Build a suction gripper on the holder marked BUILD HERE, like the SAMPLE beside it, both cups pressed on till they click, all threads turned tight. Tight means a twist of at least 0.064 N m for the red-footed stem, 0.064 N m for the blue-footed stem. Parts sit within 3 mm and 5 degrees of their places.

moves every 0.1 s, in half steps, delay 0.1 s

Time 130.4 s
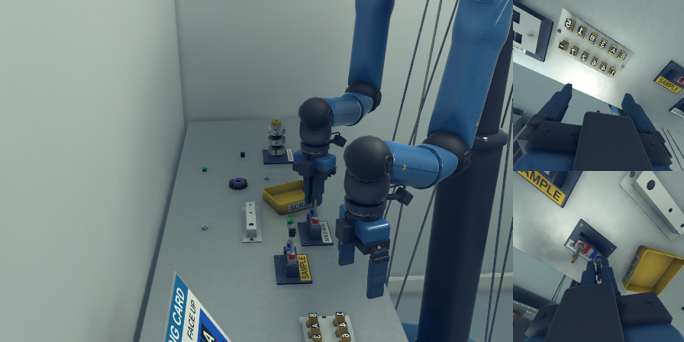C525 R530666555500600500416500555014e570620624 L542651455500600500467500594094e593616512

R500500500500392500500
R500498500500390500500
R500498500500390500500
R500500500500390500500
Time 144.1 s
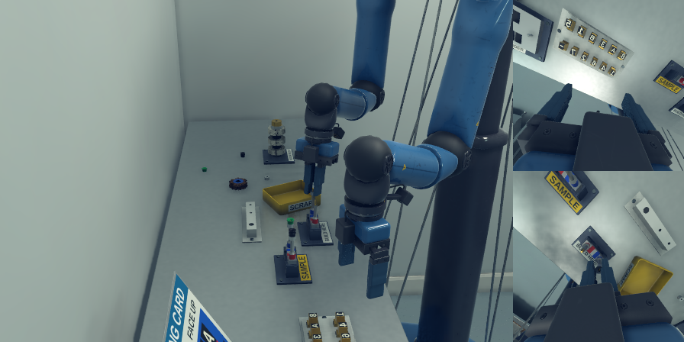C525 R530660554491599485413500550014e574620630 L542651455500600500467500594094e593616512

hold
R500504502500500498513
hold
hold
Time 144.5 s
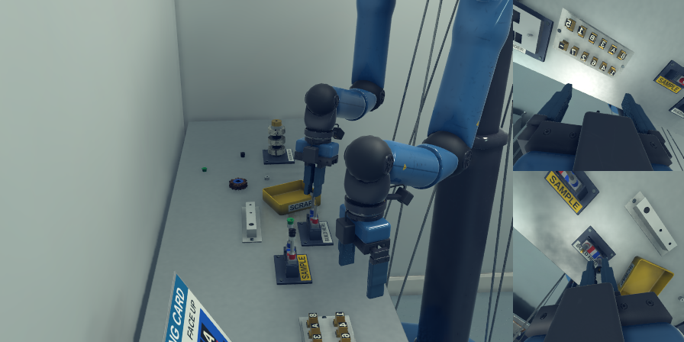C525 R530660554492598485413500550014e573620630 L542651455500600500467500594094e593616512

hold
hold
R500500500
hold
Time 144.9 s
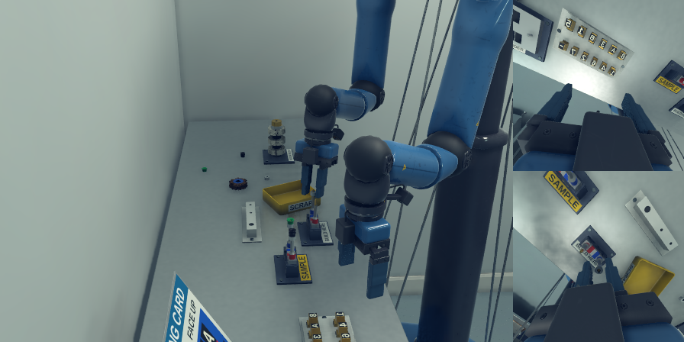C525 R530660554492599485413500550027e574620630 L542651455500600500467500594094e593616512

hold
R500480502500500502505
R497464510500504500500
R485472542500516500500
R470492579500528500500
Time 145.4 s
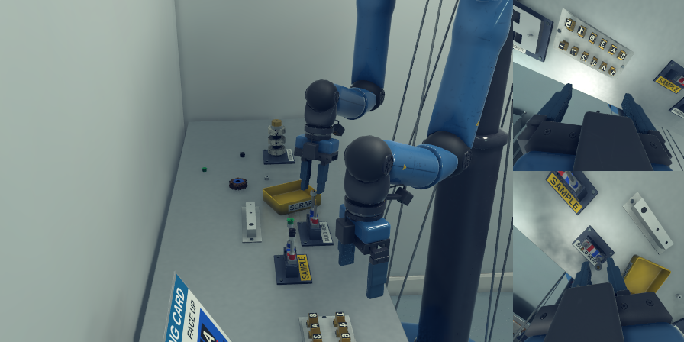C525 R529656555491599485414500551032e573620630 L542651455500600500467500594094e593616512

R463508600500534500500
R461518604500538500500
R461524604502538500500
R461526604502538500500
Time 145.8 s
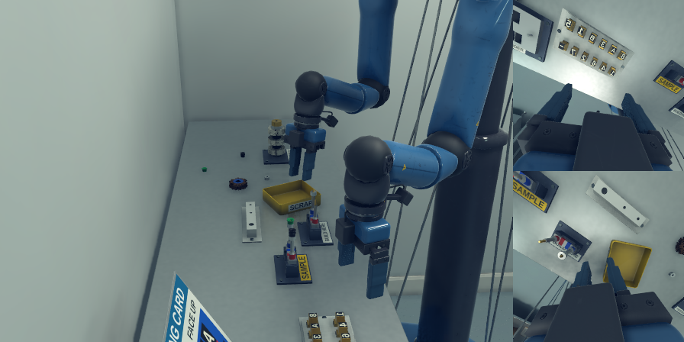C525 R522657575488599487429501570032e580620639 L541651455500600500467500594094e593616512

R461530602502538500500
R461532600502538502500
R461532602502538502500
R463534604500536500500
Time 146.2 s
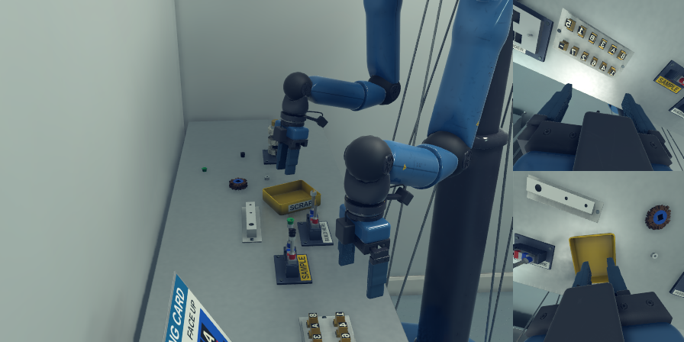C525 R515662594486599491448501586032e589619643 L542651455500600500467500594094e593616512

R463536600500536500500
R464538596502536500500
R467536585502532500500
R473532569502526502500
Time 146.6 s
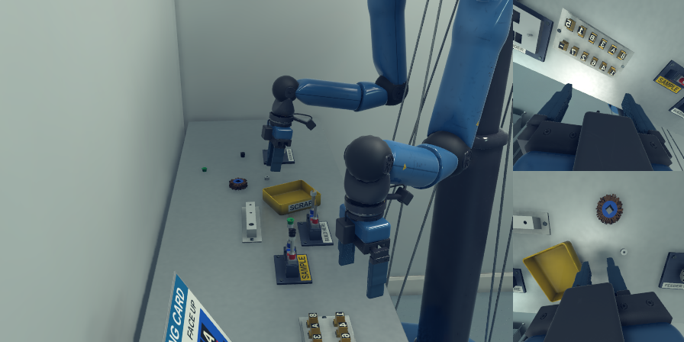C525 R506671619484599495477501597032e593619639 L542651455500600500467500594094e593616512

R482526548502520502500
R490520531502514500500
R494510515
hold
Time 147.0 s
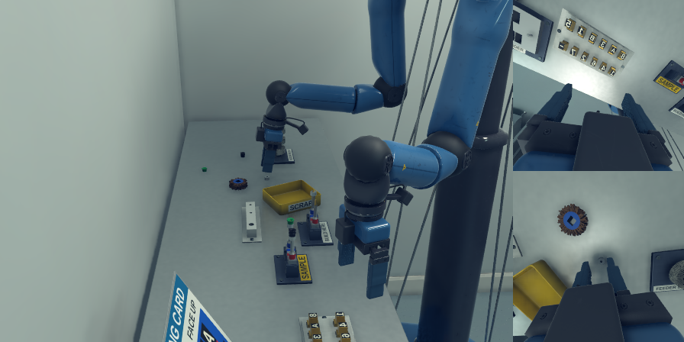C525 R502677630483599498492501600032e591619636 L541651455500600500467500594094e593616512

R500500500
hold
hold
hold
R500516500
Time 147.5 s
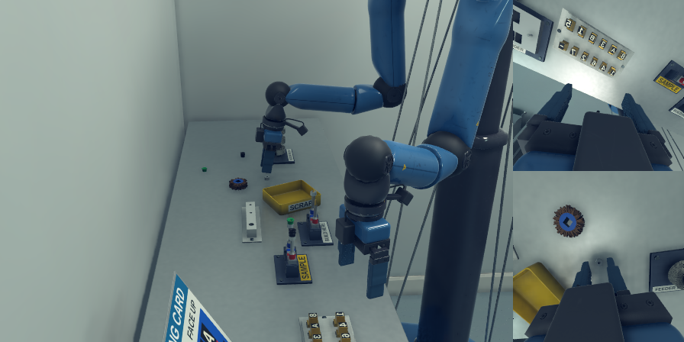C525 R502677630483599499493500600032e591619636 L542651455500600500467500594094e593616512

R498532498
R500534498
R500526500
R500516500
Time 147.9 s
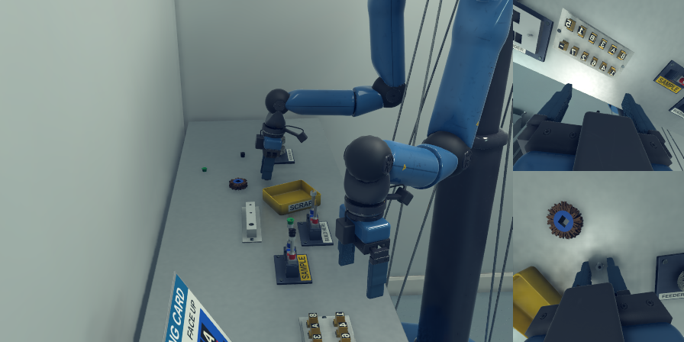C525 R502683630483599499493500600032e591619636 L542651455500600500467500594094e593616512

hold
hold
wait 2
R500500500502500500468
hold
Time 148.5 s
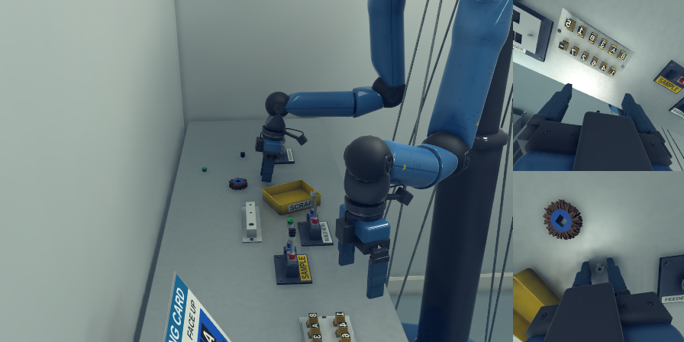C525 R501685630483599499493500600032e591619636 L542651455500600500467500594094e593616512

R500500500500500500500
hold
hold
hold
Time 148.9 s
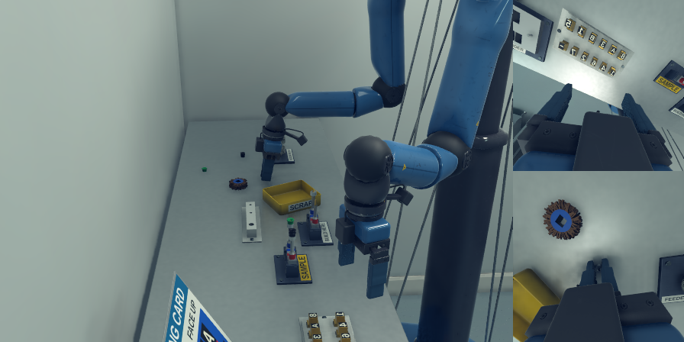C525 R501685630483599499493500600014e591619636 L542651455500600500467500594094e593616512

hold
hold
R502482496500498500500
R506464485500496500500
R516454456500488500500
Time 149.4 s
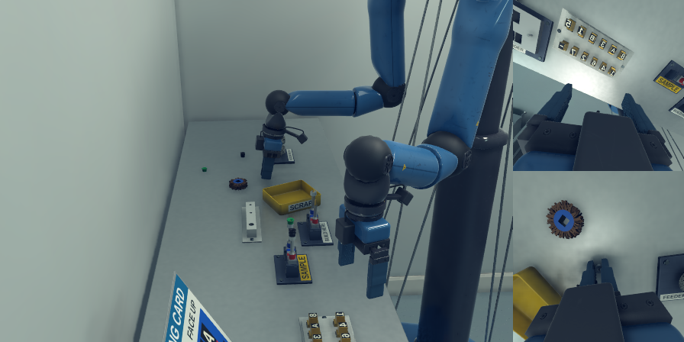C525 R502682629483599499492500600014e591619636 L541651455500600500467500594094e593616512

R525452427500480500500
R532452409500478500500
R532454403498476500500
R533456401498476498500
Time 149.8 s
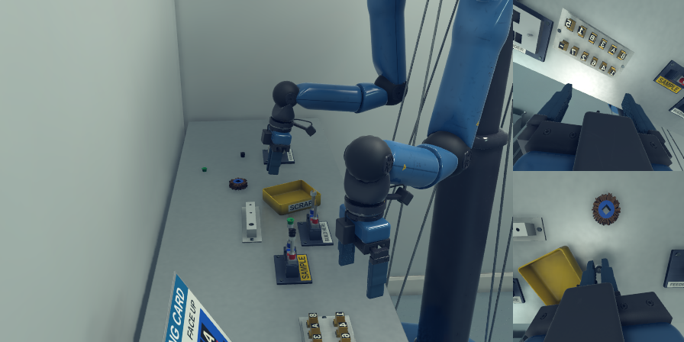C525 R507672613483598497478499598014e593619640 L542651455500600500467500594094e593616512

R533458401498476498500
R533460399498476500500
R533462399498476500500
R533462397500476498500
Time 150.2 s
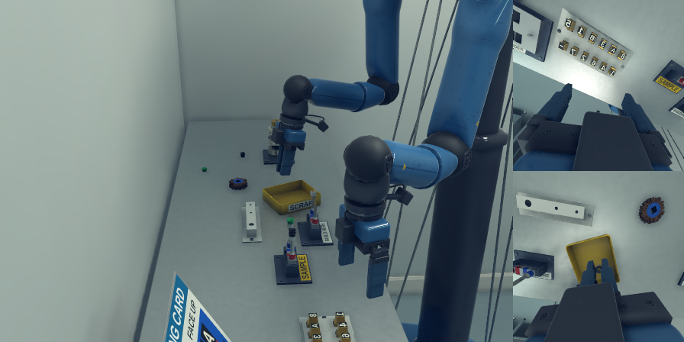C525 R514663592484598494461499592014e587620643 L541651455500600500467500594094e593616512

R533464395500476498500
R533468395498476500500
R533470395498474500500
R535476398498476498500
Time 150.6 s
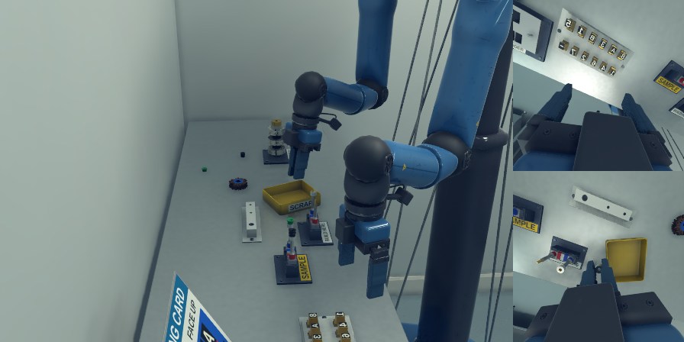C525 R521655569485598491445499583014e577621637 L541651455500600500467500594094e593616512

R535482400498478498500
R530492409500480500500
R524500424500482500500
R516510452498486500500
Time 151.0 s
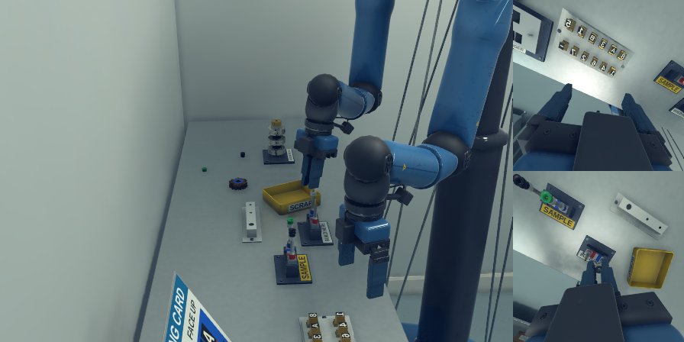C525 R528652549487599489432499573014e570620624 L542651455500600500467500594094e593616512

R509516475498492500500
R503512488
hold
hold
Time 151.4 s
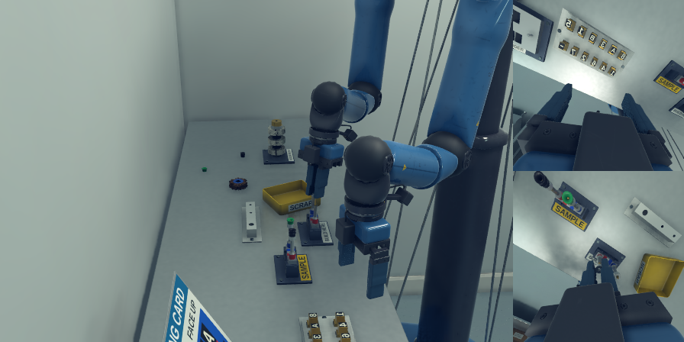C525 R530655543488599488428499570014e569619620 L542651455500600500467500594094e593616512

hold
hold
hold
hold
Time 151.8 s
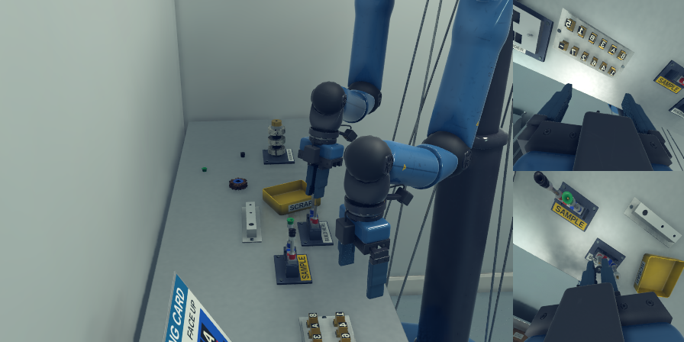C525 R530655543488598488428500570014e569619620 L542651455500600500467500594094e593616512

R502510502
R502518502
R500520500
R500518500
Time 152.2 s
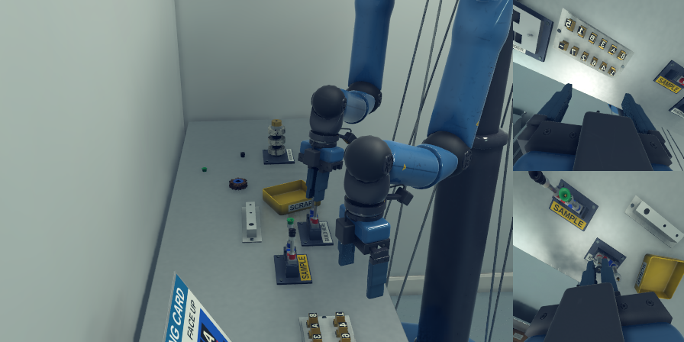C525 R530658543488599488428499570014e570619621 L542651455500600500467500594094e593616512

R500518500
R500516500500498498500
R500510500
R500504500500500500500
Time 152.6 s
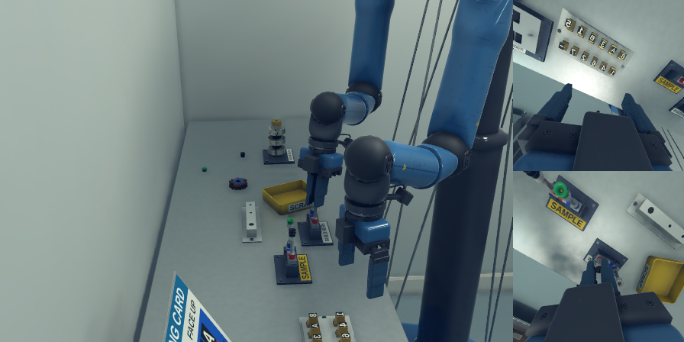C525 R530661543489599488428500569014e570619621 L542651455500600500467500594094e593616512

hold
hold
R500504500500500500514
hold
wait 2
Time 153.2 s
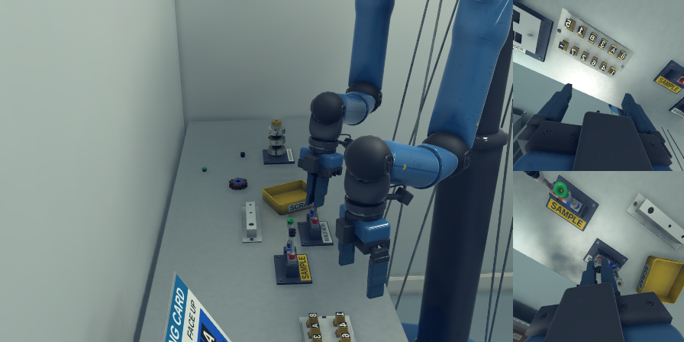C525 R530661543488599488428500569014e570619621 L542651455500600500467500594094e593616512

hold
hold
hold
hold
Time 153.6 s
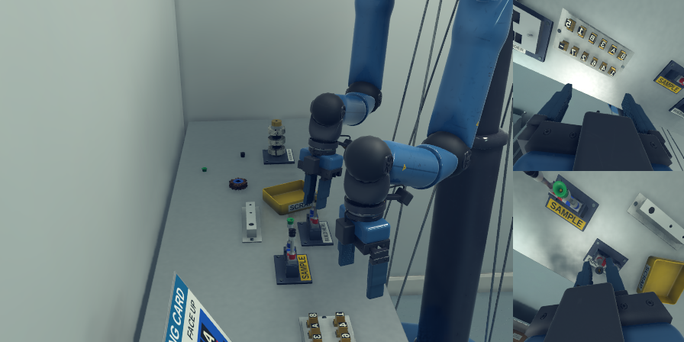C525 R530662543488599488428500569028e570619621 L541651455500600500467500594094e593616512

R500480502500500500505
R497462508500504500500
R485460538500516500500
R473470573500526500500
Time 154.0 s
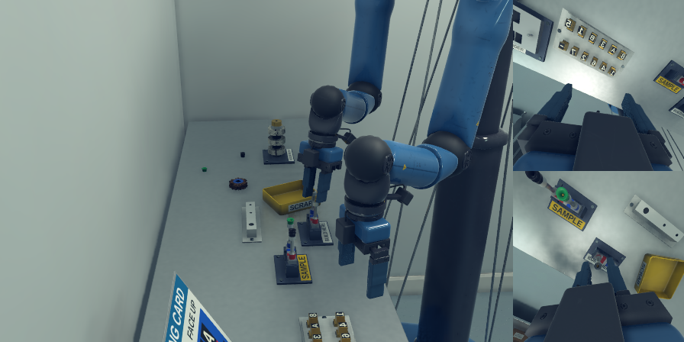C525 R529656545488599488430500571033e570619621 L542651455500600500467500594094e593616512

R466484595500532500500
R463496604500536500500
R461504606500536500500
R461508604502536500500
